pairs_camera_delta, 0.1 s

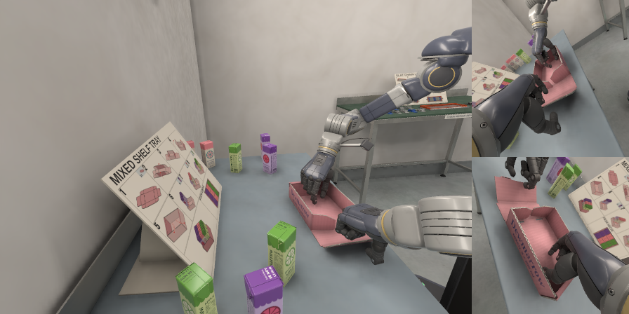R 262 128 703, 7 93 37, -76 29 -59, 17, tips 15 24 124, 15 70 125, 7 43 74, -10 40 66, -21 39 60. L 270 190 494, 2 82 58, 23 56 -80, 29, tips 16 -17 107, 16 -77 107, 6 -43 75, -10 -40 66, -22 -39 59. Base. Camera 1293, -7 -93 -37

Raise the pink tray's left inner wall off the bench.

R: position x=+3 y=+14 z=+7 rotation rx=+0.3 ry=+0.0 rz=-0.4 grip=-1 thumb thumb_x=+0 thumb_y=-1 thumb_z=+1 index index_x=+0 index_y=-1 index_z=+0 middle middle_x=+0 middle_y=+0 middle_z=+0 ring ring_x=+0 ring_y=+0 ring_z=+0 little little_x=+0 little_y=+0 little_z=+0 | L: position x=-2 y=+7 z=+15 rotation rx=-2.8 ry=+0.3 rz=-0.2 thumb thumb_x=+0 thumb_y=+0 thumb_z=+0 index index_x=+0 index_y=-1 index_z=+0 middle middle_x=+0 middle_y=+0 middle_z=+0 ring ring_x=+0 ring_y=+0 ring_z=+0 little little_x=+0 little_y=+0 little_z=+0
